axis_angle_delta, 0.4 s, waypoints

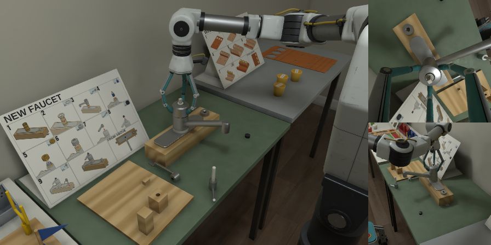R 583 -177 157, 1 3 -100, -49 87 2, 52, tips 0 -32 197, 28 17 198, -28 17 198. Base. Camera -18 521 718, 53 -64 -56, -77 -64 0

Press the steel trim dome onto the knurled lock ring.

position: 0.0 0.0 -0.3; rotation: -0.30 0.87 0.40 0.5; gripper: 3.7; thumb: 0.0 4.0 -1.4; index: -4.9 -2.9 -2.3; middle: 5.0 -3.0 -2.4
base: 0.0 0.0 0.0
